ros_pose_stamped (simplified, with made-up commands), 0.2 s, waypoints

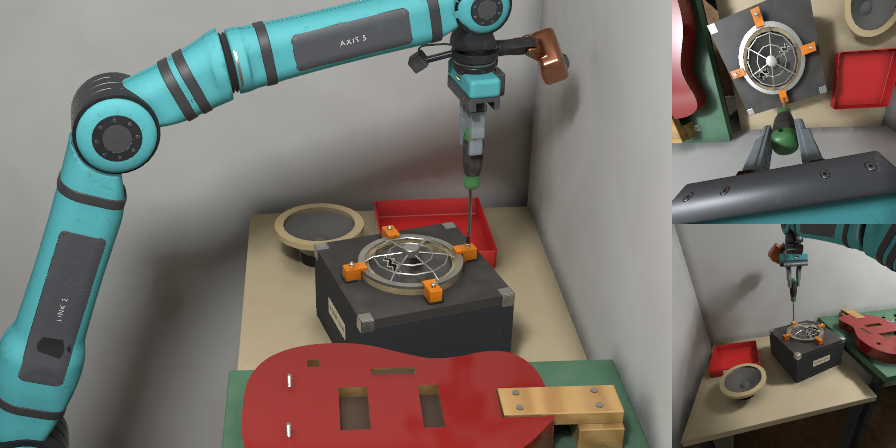R 740 -295 1107, 0 0 -100, 40 92 0, 31. Base. Camera -357 -1456 1814, 52 72 -47, 81 -59 -2
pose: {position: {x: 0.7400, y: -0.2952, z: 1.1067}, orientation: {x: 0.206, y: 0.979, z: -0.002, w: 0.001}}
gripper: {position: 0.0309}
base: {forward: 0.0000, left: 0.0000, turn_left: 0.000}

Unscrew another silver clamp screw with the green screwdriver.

pose: {position: {x: 0.7402, y: -0.2967, z: 1.1052}, orientation: {x: -0.114, y: 0.993, z: 0.003, w: -0.001}}
gripper: {position: 0.0001}
base: {forward: 0.0001, left: 0.0001, turn_left: 0.000}
